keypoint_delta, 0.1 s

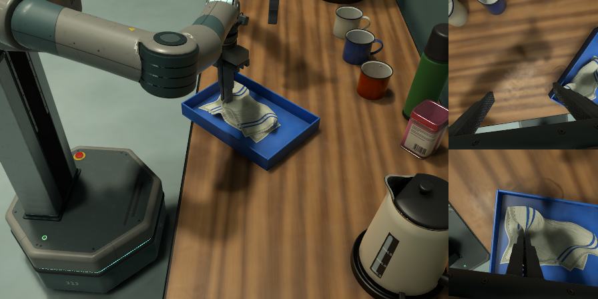R 3 793 1004, 3 100 -2, 72 -4 -70, 3. L 133 628 1198, 0 100 0, -8 0 -100, 128. Camera 1624, 0 70 71, 100 0 0

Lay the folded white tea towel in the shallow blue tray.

R499502498493499504499500498 L500500500
